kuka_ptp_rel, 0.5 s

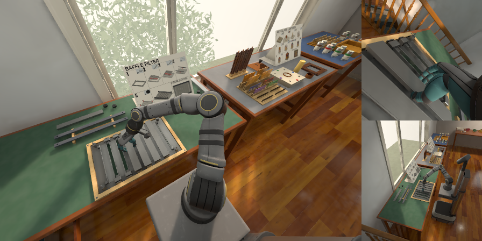R joints 46 58 72 108 -28 40 -61, 436 172 33, 2 -1 -100, 0 100 -1, 30, tips 13 17 104, 18 59 105, 3 60 105. Torso joints 483. Base. Camera 7 119 652, 56 -33 -76, -51 -86 0

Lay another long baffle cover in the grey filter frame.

PTP_REL {A1 -0.19, A2 0.28, A3 -0.49, A4 0.17, A5 -0.24, A6 -0.51, A7 -0.10}
GRIP(33.5)
SET_thumb({thumb_x -1.2, thumb_y -13.0, thumb_z 2.1})
SET_index({index_x 0.0, index_y 9.1, index_z 1.7})
SET_middle({middle_x -0.1, middle_y 6.3, middle_z 1.2})
